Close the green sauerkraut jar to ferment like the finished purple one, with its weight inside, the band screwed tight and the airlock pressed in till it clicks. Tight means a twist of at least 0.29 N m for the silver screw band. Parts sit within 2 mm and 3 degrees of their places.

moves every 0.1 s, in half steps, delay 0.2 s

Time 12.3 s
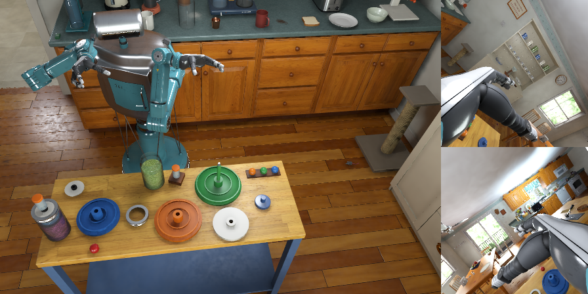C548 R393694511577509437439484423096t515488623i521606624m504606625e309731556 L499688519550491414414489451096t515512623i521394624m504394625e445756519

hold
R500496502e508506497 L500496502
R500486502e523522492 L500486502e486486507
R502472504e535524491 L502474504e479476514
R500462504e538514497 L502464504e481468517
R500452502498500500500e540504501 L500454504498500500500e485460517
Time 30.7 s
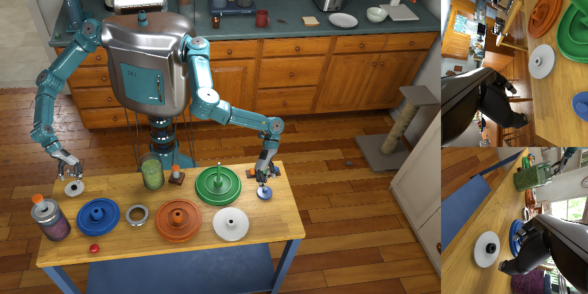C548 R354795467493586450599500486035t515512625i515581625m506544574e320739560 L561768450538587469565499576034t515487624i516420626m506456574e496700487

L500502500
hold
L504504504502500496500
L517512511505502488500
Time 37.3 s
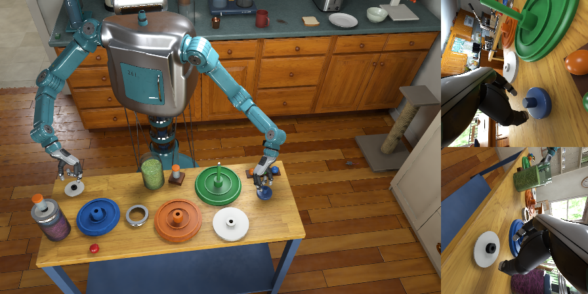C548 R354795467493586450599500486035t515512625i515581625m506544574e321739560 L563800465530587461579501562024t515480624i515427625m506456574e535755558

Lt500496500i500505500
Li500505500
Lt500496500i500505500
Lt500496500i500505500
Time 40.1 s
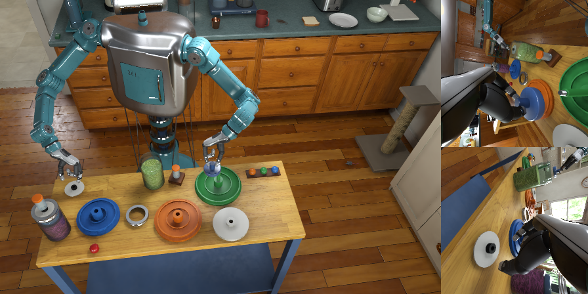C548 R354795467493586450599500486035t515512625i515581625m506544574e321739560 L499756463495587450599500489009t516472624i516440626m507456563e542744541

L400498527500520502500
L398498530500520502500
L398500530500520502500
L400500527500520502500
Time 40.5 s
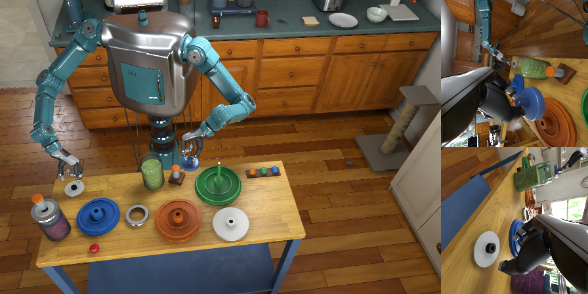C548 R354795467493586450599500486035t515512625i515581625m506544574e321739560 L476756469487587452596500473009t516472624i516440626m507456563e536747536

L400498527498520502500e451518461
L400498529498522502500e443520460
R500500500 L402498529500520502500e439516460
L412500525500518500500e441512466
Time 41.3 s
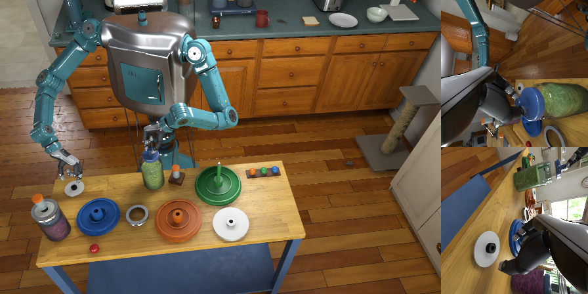C548 R354795467493586450599500486035t515512625i515581625m506544574e321739560 L440758479475587457587500450009t516472624i516440626m507456563e517753522

hold
L500516500502500502500
L502534498504500502500
L502546498
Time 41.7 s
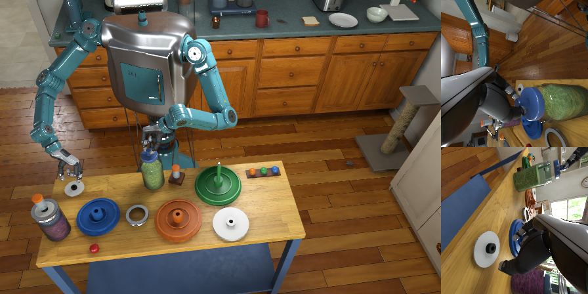C548 R354795467493586450599500486035t515512625i515581625m506544574e321739560 L439760479474586457587502450009t516472624i516440626m507456563e517754524

L500550500
L500544502
L500534500
L500526500
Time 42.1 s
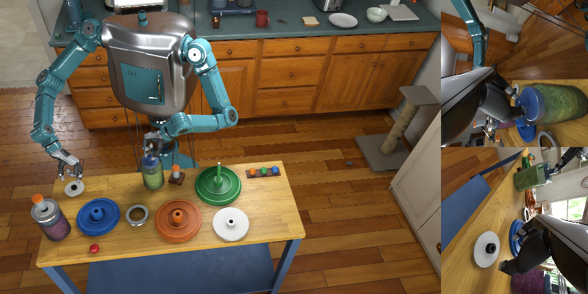C548 R354795467493586450599500486035t515512625i515581625m506544574e321739560 L439770479473587458587503450009t516472624i516440626m507456563e518756528

L500522500
L500512500
hold
hold
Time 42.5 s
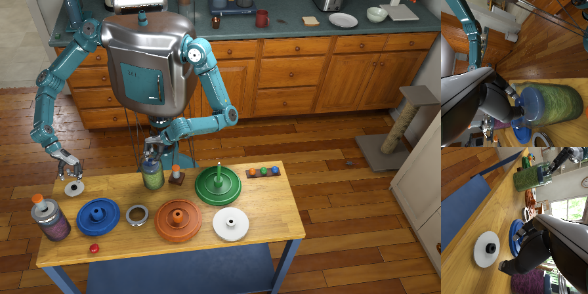C548 R354795467493586450599500486035t515512625i515581625m506544574e321739560 L439774479473587458587503450009t516472624i516440626m507456563e518757530

R500516500t500506500i500495500 Lt500493499i501507498
R500532500 L500500500500502500500t501500500i500501500
R502542500t500506500i500495500 Lt500501500i500499500
R500546498t500505500i500495500 L500500500500500500500t500501500i500498500
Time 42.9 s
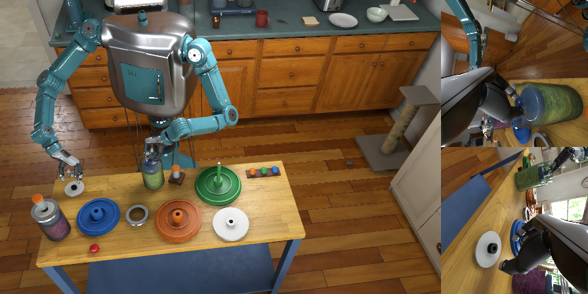C548 R354798467493587450599500486029t515516625i515577626m506544574e322740560 L439774479473587458586503450010t515472624i515440626m507456563e518757530

R500542498t500504500i500495500 Lt500502500i500498500
R500532500t500504500i500495500 L500496500i500498500
R500518500t500505500i500495500 L500476500
Rt500505500i500495500 L502454500502496500500i500496500m500500502e493494482
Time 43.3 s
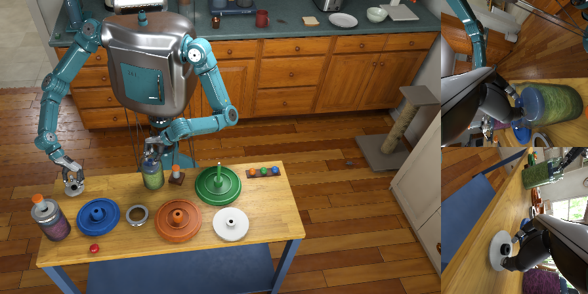C548 R354807467493586450599500486022t516521625i516572626m506544574e326744559 L439774479473587458586503450013t516475624i515437626m507456563e518757530

Rt500506500i499494500 L502448496504484502500t500498500m500501504
Rt500506500i499494500 L501456492506474506500i500498500m500501508
Rt500506500i500494500 L501470490506466506500
Rt501506500i501493500 L503482488506464506500
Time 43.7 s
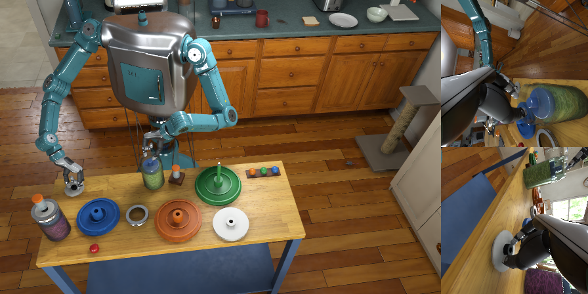C548 R354807467493586450599500486013t514527625i515566626m506544574e326744558 L440764478476588458591505459013t516474624i515433626m507457567e517756528

Rt501501499i501493499 L503488488509464507500m500500502
Ri501492499 L501488488509462507500m500500502
Rt501507498 L501488490509462507500m500500502e481516515
R500502502500500500500t501514497i501491497m500500497 L503488490506464506500m500500502
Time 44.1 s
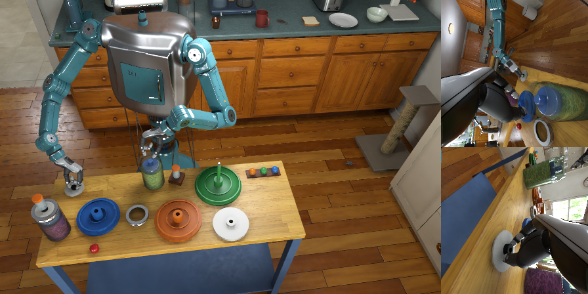C548 R354807467493586450599500486011t515527625i515562626m506544574e326744558 L441761475484589458598512487013t516473624i516434626m507457572e516758530

Rt501519495i502487495 L503490488506462506500
Ri502486495m500500497 L503488488509462507500m500499502
Rm500500497 L505490488509464507500
R500502500t501516496m500500497 L507490487506464506500
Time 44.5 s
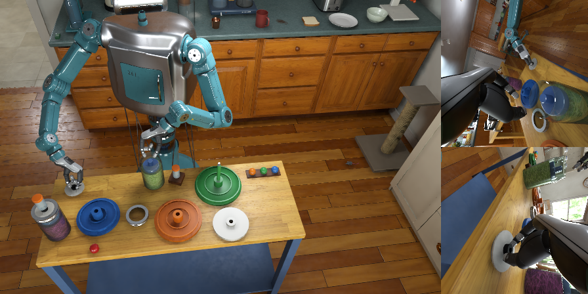C548 R354807467493586450599500486008t515529625i515561626m506544572e326744559 L442759473491591460597517516013t516473624i516434626m507457574e511761532

Rm500500497 L509492487506462506500
L511492487508462505500
Rm500500497 L515494485508464505500e472510506
L519494483507464508500
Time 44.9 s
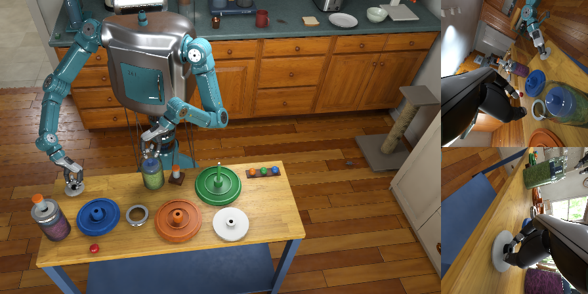C548 R354807467493586450599500486008t515529625i515562626m506544568e326744559 L444757471498593464588519543013t516473624i516434626m507456575e506763533

L523496484507462508500
Rm500500497 L525498484508462505500
L527500482508464505500
L529500480508464505500
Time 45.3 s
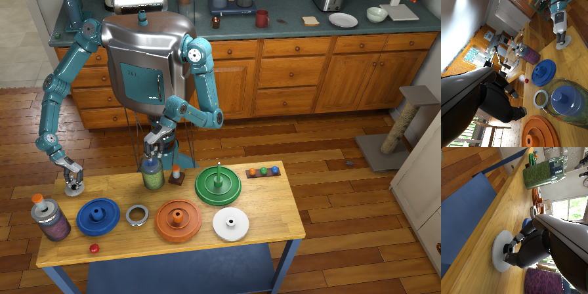C548 R354807467493586450599500486008t515530625i515562626m506544565e326744559 L449756467502595469571520567013t516473624i516434626m507456575e501764534

Rm500501498 L533502480508462505500
L535502479506462506500
L539504479506464506500
L541506479508464505500
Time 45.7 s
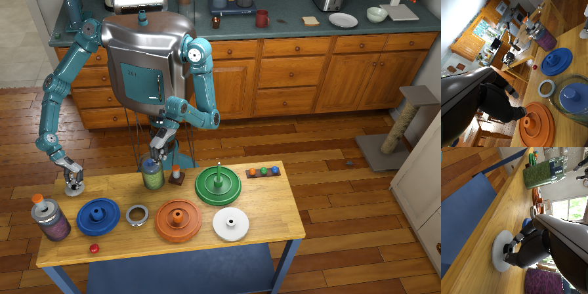C548 R354807467493586450599500486009t515530625i515562626m506545563e326744559 L456756463505597476549519585013t516473624i516434626m507456575e498765534

L545508479508462505500
L546508477508462505500
L548508476508462505500
L550508476506462506500e503496490
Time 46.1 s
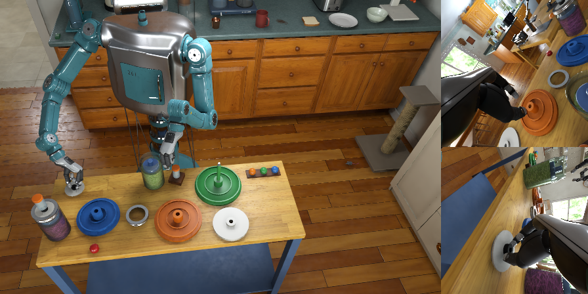C548 R354807467493586450599500486009t515530625i515562626m506545562e326744559 L466758459506598484522514596013t516473624i516434626m507456575e496765533

L550510476506464506500e505494488
L550510476508464505500e499494486
L550510476509462507500
L550508476506462506500
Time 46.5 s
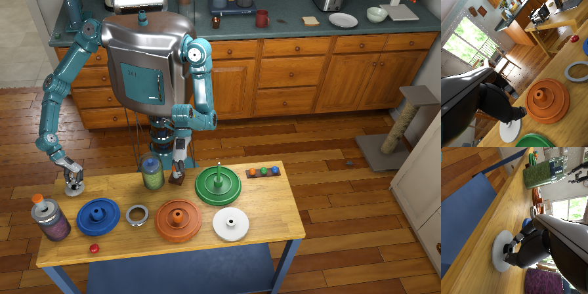C548 R354807467493586450599500486009t515530625i515562626m506545562e326744559 L477760454505600491494509599013t516473624i516434626m507456575e496764530

L550508476506464506500
L549508478508466505500
L539508483506472504500
L527504488504480502500
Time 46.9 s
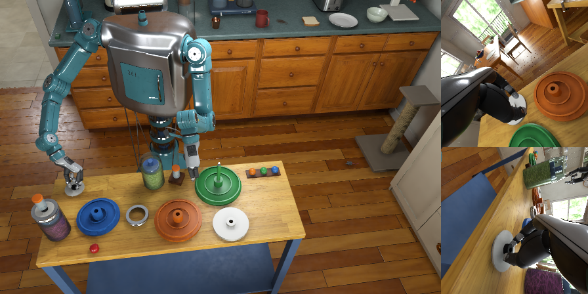C548 R354807467493586450599500486009t515530625i515562626m506545562e326744559 L488762450501600498467502594013t516473624i516434626m507456575e495762526

L514504493502490502500
L504502498500496500500
L500500500
hold
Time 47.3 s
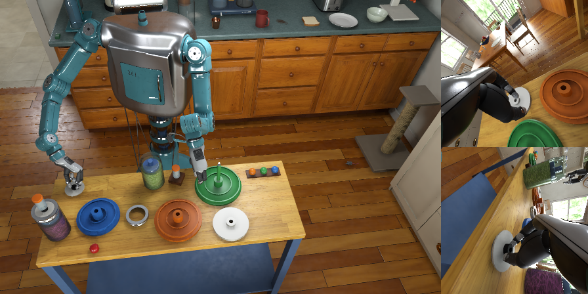C548 R354807467493586450599500486009t515530625i515562626m506545562e326744559 L492763448500600500458500591013t516473624i516434626m507456575e494761525

R500498500
R502478500500498500500
R510452499
R534434503500492500500e476474500
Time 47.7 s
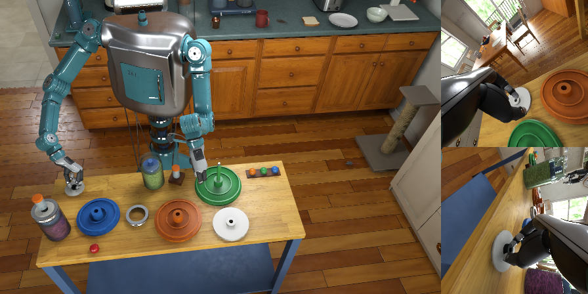C548 R354806467493586450599500486009t514530625i515562626m506545562e325743559 L492763448500600500458500591013t516473624i516434626m507456575e494761525

R563424507500486500500t502512497i502489497
R575422511500482500500t502510497i502490497
R579424510500482498500t501508498i501492498m500500501
R579424510500482498500t501510497i501491497
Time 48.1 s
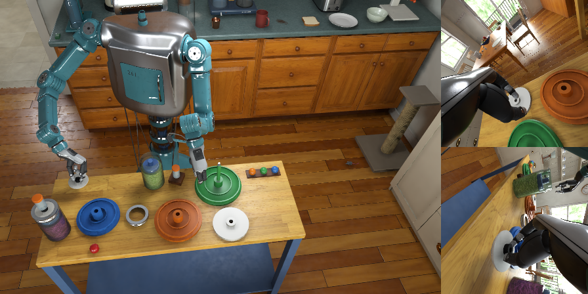C548 R366790469497586449600500495009t514530625i516562626m506545562e321738558 L492763448500600500458500591013t516473624i516434626m507456575e494761525

R579424510500482500500t501509498i501492498
R583428510500480500500m500499501
R587432510502480498500m500499502
R591440511502480498500
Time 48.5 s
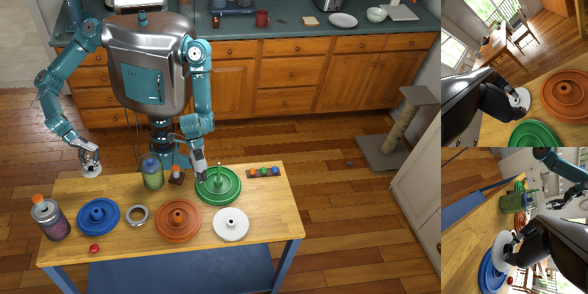C548 R383774471504586449600500509009t514530625i515562626m506545563e323734552 L492763448500600500458500591013t516473624i516434626m507456575e494761525

R595448511500478500500
R599462513500476500500
R603474512500476500500e551488452
R607484512500476498500e557490454
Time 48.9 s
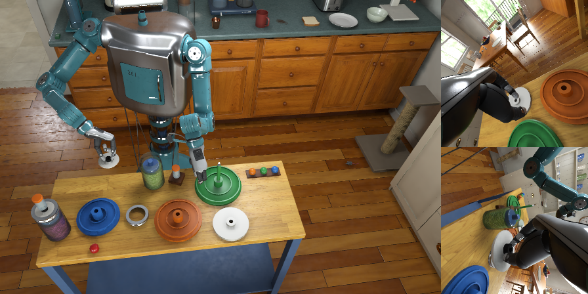C548 R404763474513586451597500525009t514530625i516562626m506544565e331731542 L492763448500600500458500591013t516473624i516434626m507456575e494761525

R607490512500476498500
R607496514500476500500
R601500513498476500500
R575508511498482500500
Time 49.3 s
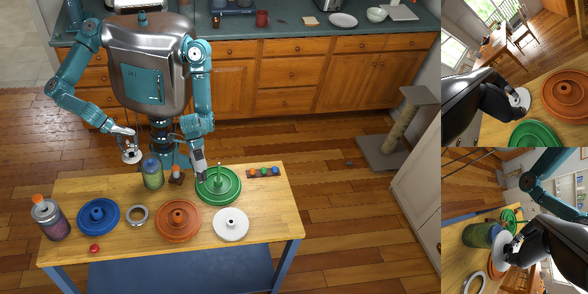C548 R428760477522586454591499542009t514530625i516562626m506544565e346730533 L492763448500600500458500591013t516473624i516434626m507456575e494761525

R545516507500490498500i501490497
R518512503i501491497
hold
hold
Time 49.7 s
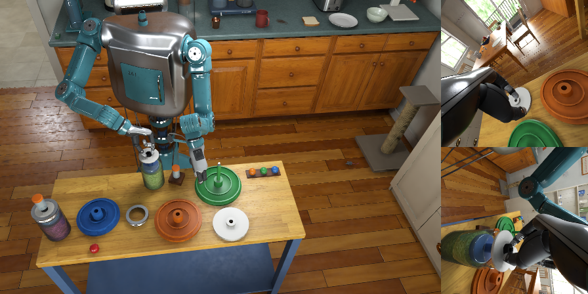C548 R440762479526586456587499550009t514529625i515562626m506544565e354731530 L492763448500600500458500591013t516473624i516434626m507456575e494761525

Ri501492498
hold
R500504498502500504500
R500508498506500506500
R502508498508500505500
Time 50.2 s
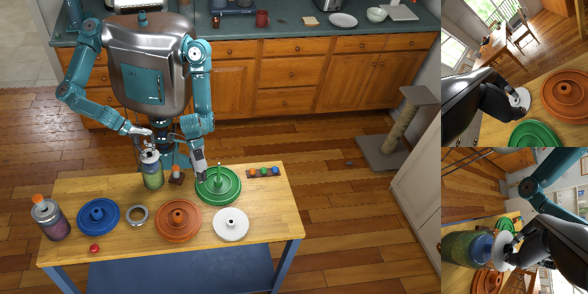C548 R440763479526586456587499550009t514529625i515562626m506544565e355730530 L492763448500600500458500591013t516473624i516434626m507456575e494761525

R502508500506500504500
R500510498504500502500
R500512498502500502500
R500510498
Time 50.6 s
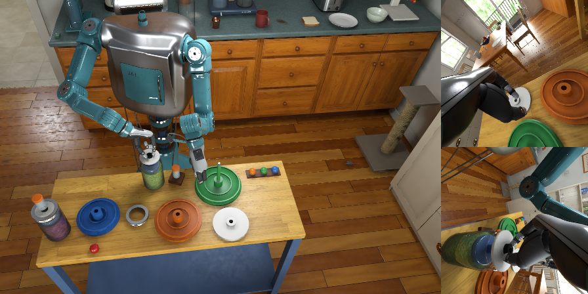C548 R440765479523589460587500550009t514529625i515562626m506544565e357730529 L492763448500600500458500591013t516473624i516434626m507456575e494761525

R502506498498500500500
R500508500494500496500
R498510504489500493500
R498508504492500495500
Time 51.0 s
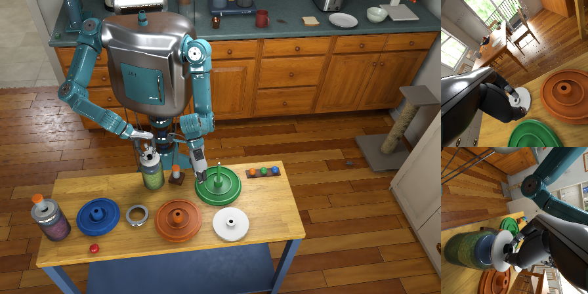C548 R440766478523589460587500550009t514529625i515562626m506544565e357731530 L492763448500600500458500591013t516473624i516434626m507456575e494761525

hold
Ri501491497
Rt502510498i502489497m500500499
Rt501508498i501492498
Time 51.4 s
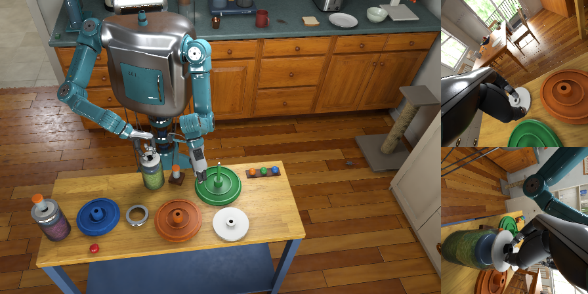C548 R440767479526586456587500550009t514529625i515562626m506544564e355733531 L492763448500600500458500591013t516473624i516434626m507456575e494761525

Rt500503499i500497499m500501500
Rt500499500i500501500m500500501
Rt500499500i500502500
Rt500498500i500502500
Rt500498500i500503500
R498498500t501494500i500507500m500500501
R498478504498500500500t501489500i500513500m500498503
R493462513496500496500t501486499i500518499m500498504
R475488542485500491500t500485499i500516499m500500506
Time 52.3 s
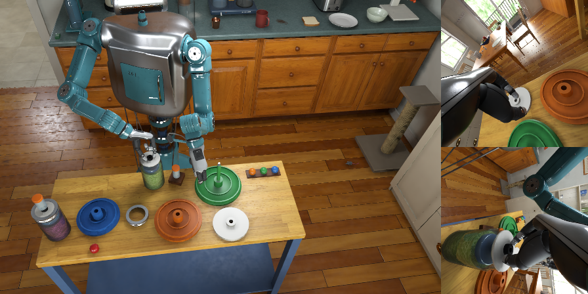C548 R439767479525586456587500550017t515524625i515568626m506544566e355732531 L492763448500600500458500591013t516473624i516434626m507456575e494761525

R457526573475500486500t500484500i500515500m500501506
R452548584469500482500t500483500i500515500
R457554575466500480500t500483500i500516500
R472556552466500480500t500486498i500514498
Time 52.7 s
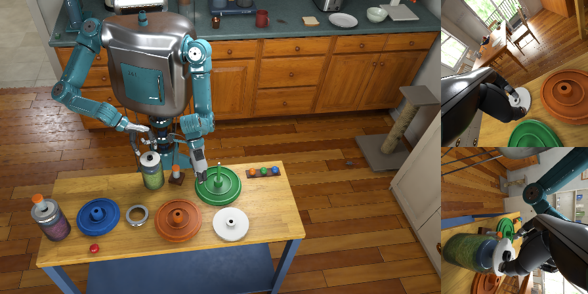C548 R433767489532577445587500550046t515505625i515589625m507543573e339741544 L492763448500600500458500591013t516473624i516434626m507456575e494761525

R486556527467500482500
R500558500467498482500
R511556483469498482500
R510546479475500486500t500499500
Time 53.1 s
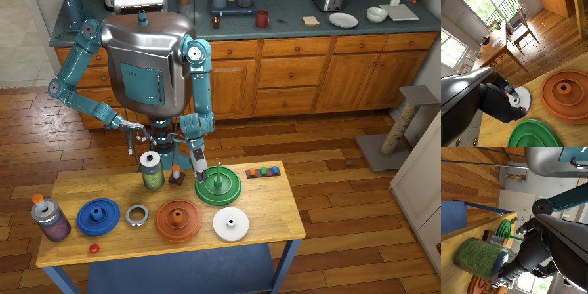C548 R428778498541556428587500550070t515489623i515605624m506543574e331750561 L492763448500600500458500591013t516473624i516434626m507456575e494761525

R507532483481502489500
R503516492488502495500e508506503
R502506498
hold
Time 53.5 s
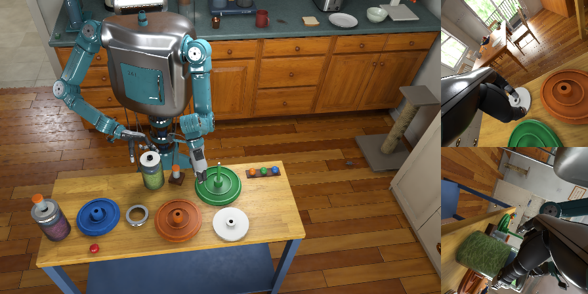C548 R430786494546538420587500549072t515488623i515606623m506543574e334753564 L492763448500600500458500591013t516473624i516434626m507456575e494761525

hold
hold
hold
hold
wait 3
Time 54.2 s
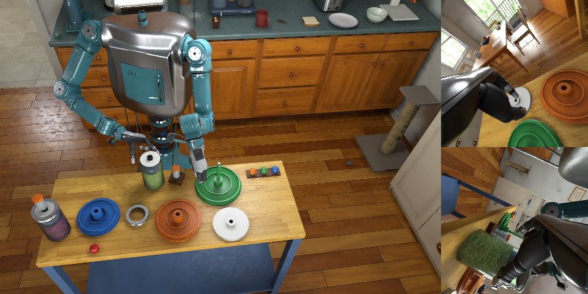C548 R431786494546537419587500549072t515488623i515606623m506543574e334753564 L492763448500600500458500591013t516473624i516434626m507456575e494761525

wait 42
Lt499501500i500498500m499500501
Lt499510502i500487502m499499512
Lt499524502i500473501m498489534
Lt500533499i504469499m498459546
Lt501529497i504476497m498445535
Li505486497m500453516
Lm500474502
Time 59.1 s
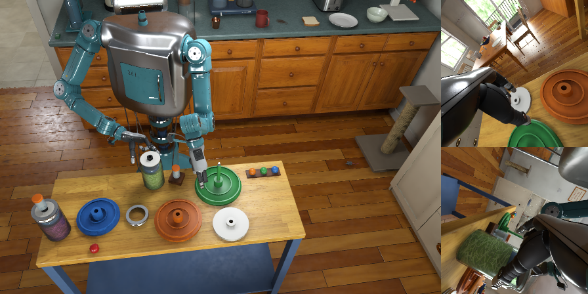C548 R431786494546537419587500549072t515488623i515606623m506543574e334753564 L492763448500600500458500591067t515500626i517403627m504432619e494761525

Lm500489499
Lt500501500m500495499
L498500498
L488500495500502502500
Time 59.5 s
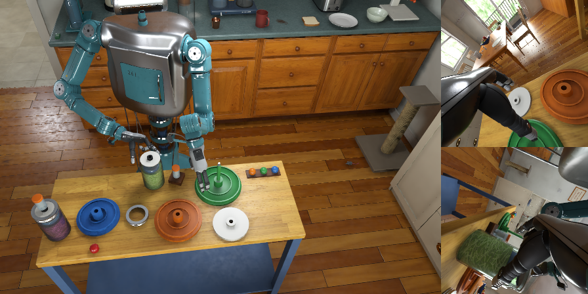C548 R431786494546537419587500549072t515488623i515606623m506543574e334753564 L492763448500600500458500591096t516512623i521394624m504395625e494761525

L467502488498506504500e497496492
L445504482498508506500e495492488
L424506480501510508500e489490483
L404508477501514510500e484486477
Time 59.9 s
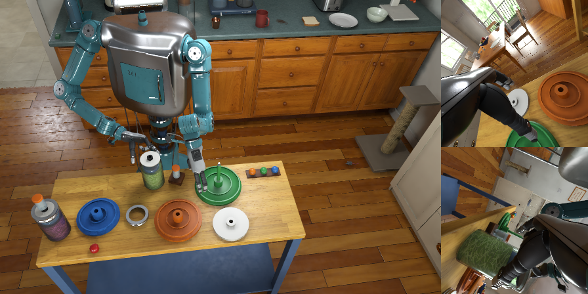C548 R431786494546537419587500549072t515488623i515606623m506543574e334753564 L487763446498600499461500592096t515512623i521394624m504394625e493760523

L386512476501516510500e482484473
L372514481501516510500e478480472
L363520490503516512500e476476470
L360526500505516512500e476474468
